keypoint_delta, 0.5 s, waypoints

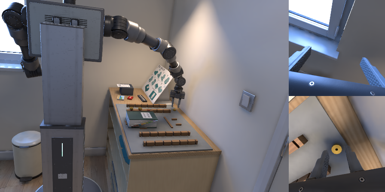R 321 601 1572, 0 100 0, 100 0 -10, 36. L -822 218 1650, -34 49 80, 91 -2 41, 110. Base. Camera 652, 4 33 94, 99 -12 0

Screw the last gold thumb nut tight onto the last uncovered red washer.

R499525496499500500499500500 L500500500 B500500500
